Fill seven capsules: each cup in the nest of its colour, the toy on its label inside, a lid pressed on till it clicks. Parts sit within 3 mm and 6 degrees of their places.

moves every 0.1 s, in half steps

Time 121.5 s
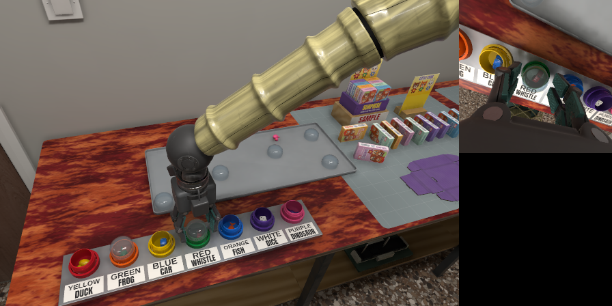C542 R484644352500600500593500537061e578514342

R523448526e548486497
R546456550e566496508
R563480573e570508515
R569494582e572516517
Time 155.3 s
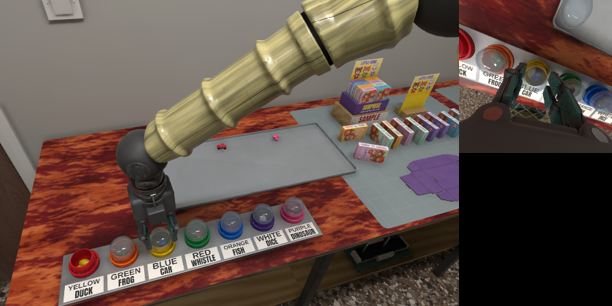C542 R464643346499600500593500536044e561516339

R502526500500500498490
R502526500
R502526500498500500500
hold
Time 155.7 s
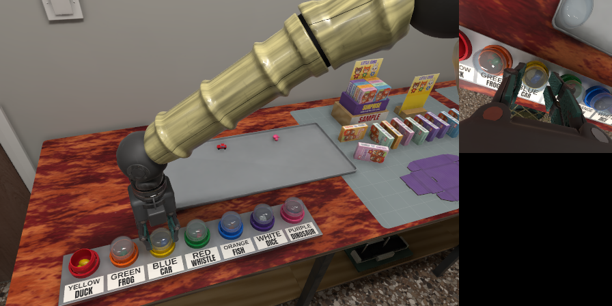C542 R464644346500600500593500536045e561516339

hold
R500498498e503502503
R500482500e510496500
R500480500
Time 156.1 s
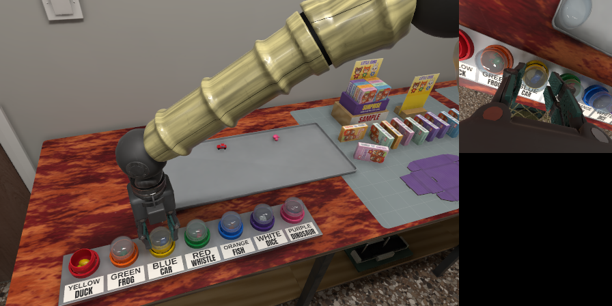C542 R464642346500600500593500537045e562516339

hold
hold
hold
hold
hold
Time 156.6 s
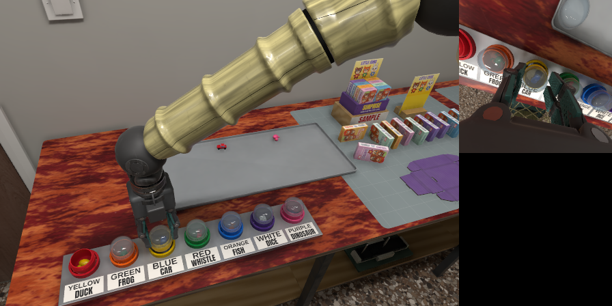C542 R464642346500600500593500536045e562516339

hold
R500510500
R500518500
R500516500
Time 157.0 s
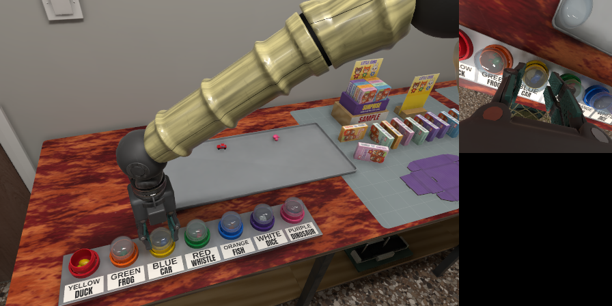C542 R464644346500600500593500536045e561516339

R500508500500500500515
hold
hold
R500500500
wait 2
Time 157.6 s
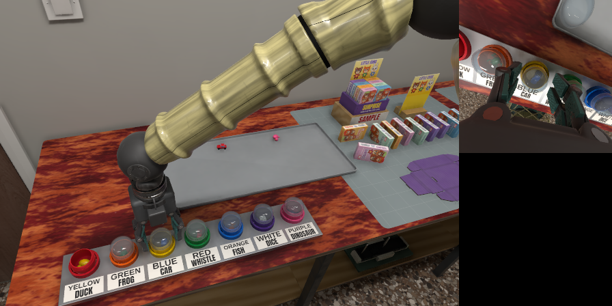C542 R464645346500600500593500536061e561517339

R498474508
R497452522e520490501
R494456550e521506513
R490478578e511524523
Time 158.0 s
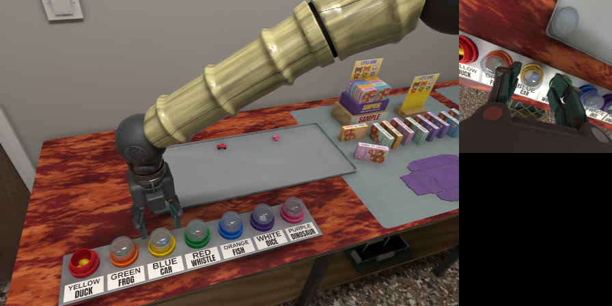C542 R464637352500600500593500537061e564516340

R484496591e502536527
R484502591e496540526
R487510587e492542525
R490518578e488542524
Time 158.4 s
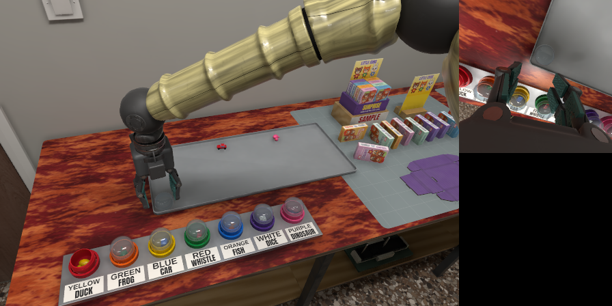C542 R461637372500600499593500537061e564525346

R493528556
R497530530
R498520510
hold
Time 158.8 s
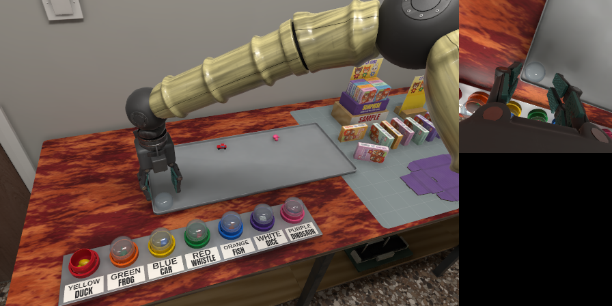C542 R460643380500600500593500537061e562531349

hold
hold
hold
R500524498
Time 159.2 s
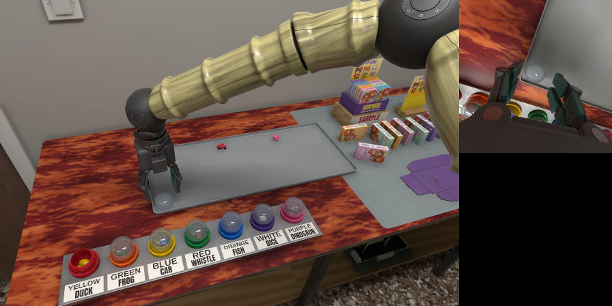C542 R460643380500600500593500536061e562530349

R502546499
R502546499e491524510
R500530500
R500514498
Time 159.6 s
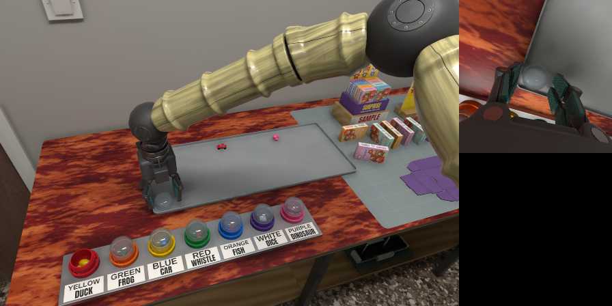C542 R460651380500600500593500536061e560535351

hold
hold
R500500500500500500477
hold
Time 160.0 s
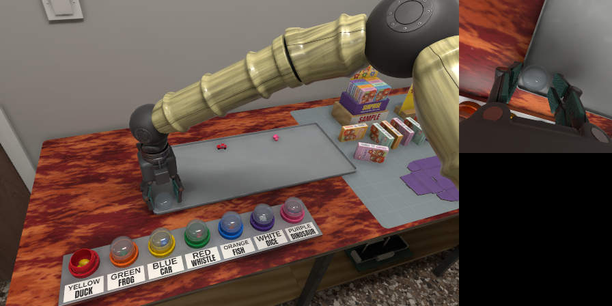C542 R460652380500600500593500536060e560535351

hold
hold
hold
R500500500500500500493
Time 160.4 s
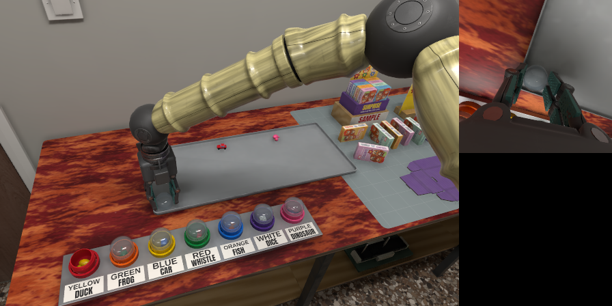C542 R460652380500600500593500536042e560535351

hold
hold
R498462500
R495426495e514464485
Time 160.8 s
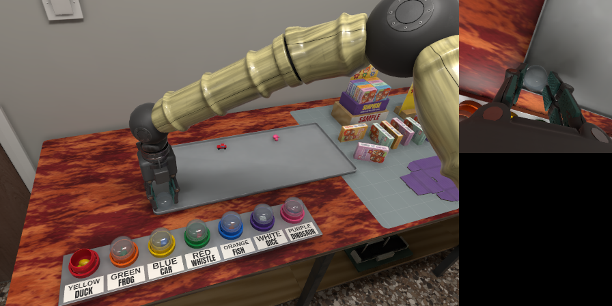C542 R460649380500600500593500536040e561533350

R480412473e503458478
R463426450e484462472
R445452431e463470466
R436478417e448484467
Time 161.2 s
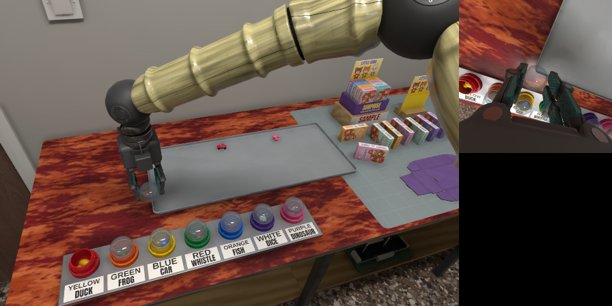C542 R452633370500600500593500536040e558525344

R433494412e440490467
R433500412e440494467
R431500411e439496465
R433502412e437500462
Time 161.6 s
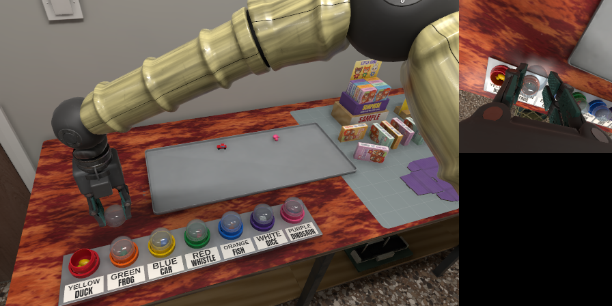C542 R437633351500600500593500536040e544523336

R436512415e439506465
R442524422e440514469
R461534448
R482536473
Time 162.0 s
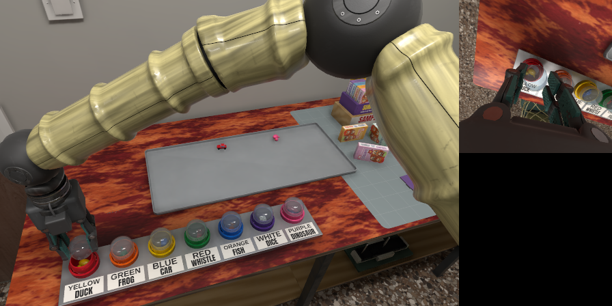C542 R425638335501600500593499536040e531525329

R496522493
hold
R500500500
hold
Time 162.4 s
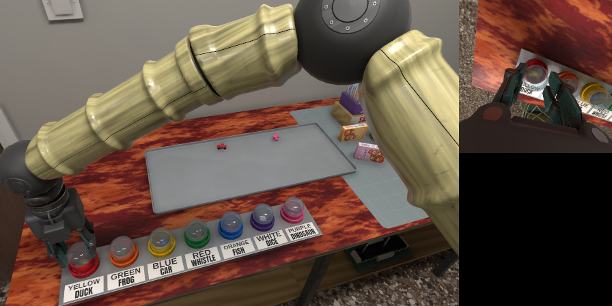C542 R424640334500600500593500536043e530526329

R500502500
R502512500
R500524500500500500490
R500528500
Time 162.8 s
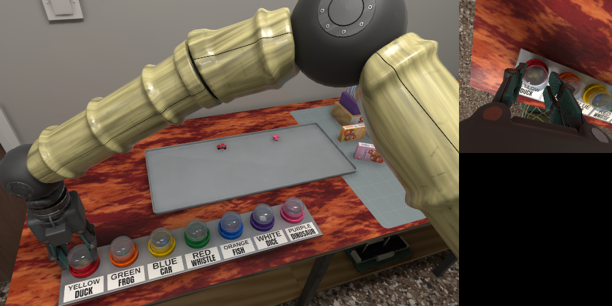C542 R424643334499600500593501536043e529527330

R502528500
R500520500
R502520500
hold
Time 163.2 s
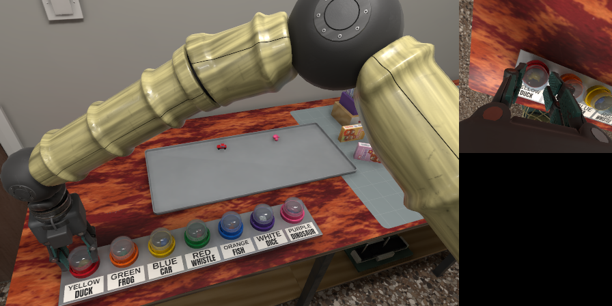C542 R424644334499600500593501536043e528528330

hold
R500500500e501502502
R500482500e506494499
R500478500e505490497
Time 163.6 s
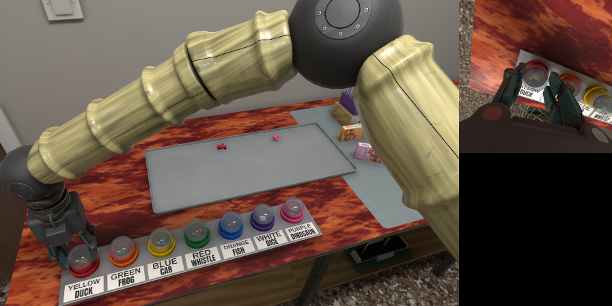C542 R424642334500600500593500536043e529528330

Re502494499
hold
hold
hold
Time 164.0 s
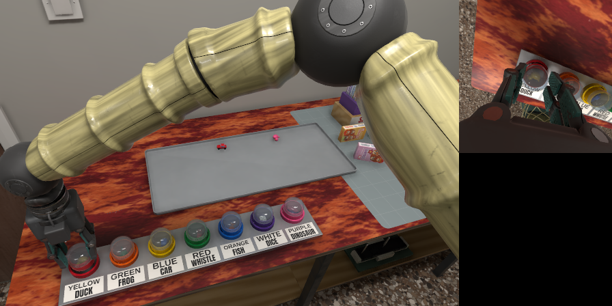C542 R424641334500600500593500536043e529527330

hold
R500498498
hold
hold
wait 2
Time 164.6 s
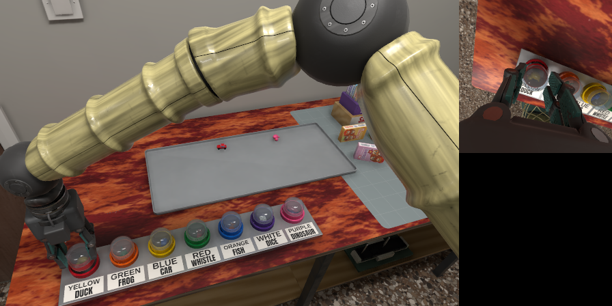C542 R424641334500600500593500536043e530527329

R500510500
R500520500
R500518500
R500508500500500500517
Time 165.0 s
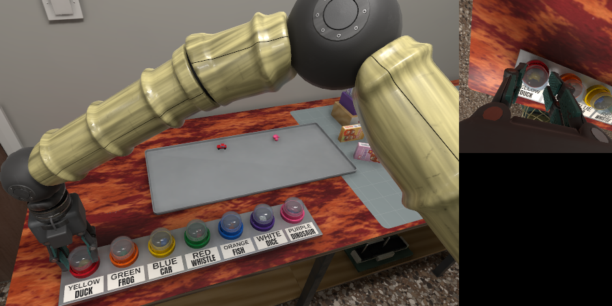C542 R424644334500600500593500536043e529528330

hold
hold
hold
hold
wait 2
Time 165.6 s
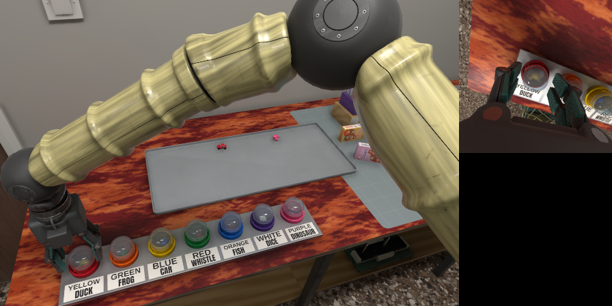C542 R424644334500600500593500536061e528528330

R500470500
R503440503e521474497
R525432523e541468508
R547442544e557470518
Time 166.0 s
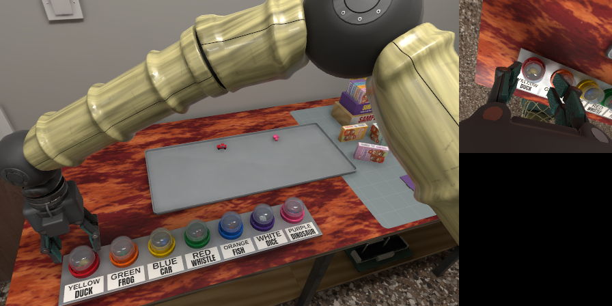C542 R426634336500600500593500536061e533523330

R557448555e565472522
R559450555e565474522
R559448555e565474520
R561450556e566478518
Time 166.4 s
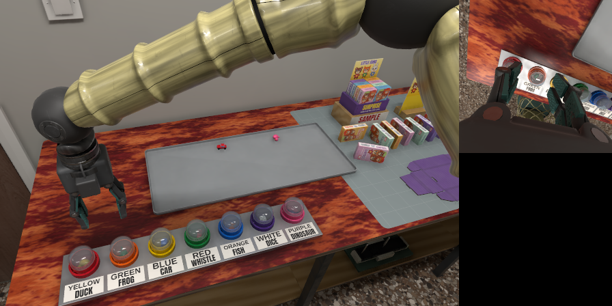C542 R439623348499600500593501537061e548517334

R559454555e562482515
R553454552e557482512
R544462539e545486509
R530474528e532492506
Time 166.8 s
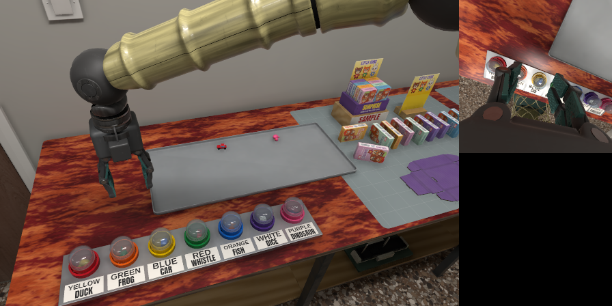C542 R451613358499600500593501537061e561513337

R515488514
hold
hold
hold
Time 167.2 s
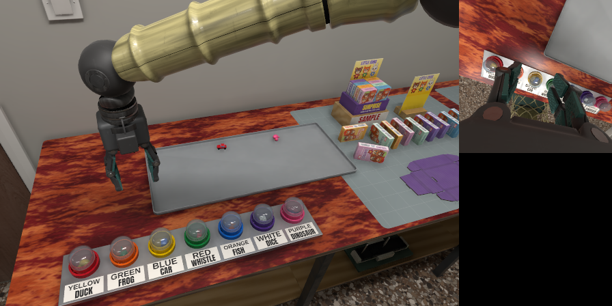C542 R453611360500600500593500537061e563513337

hold
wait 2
R498502500
hold
hold
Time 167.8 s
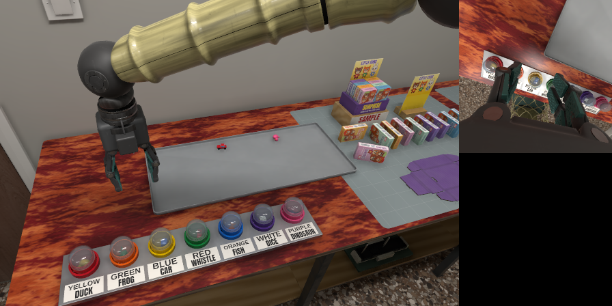C542 R453612360500600500593500537061e563513337

hold
hold
hold
hold
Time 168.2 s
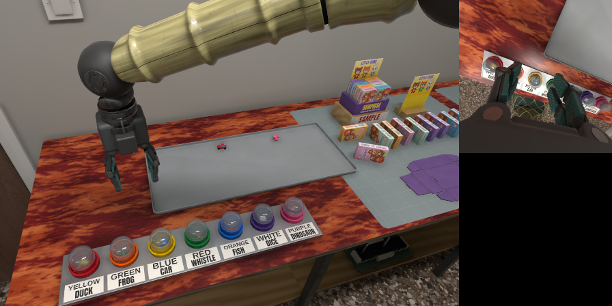C542 R453612360500600500593500537061e563513337

hold
hold
hold
hold
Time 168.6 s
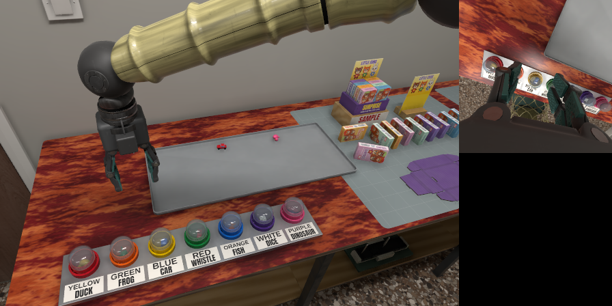C542 R453612360500600500593500537061e563513337

done
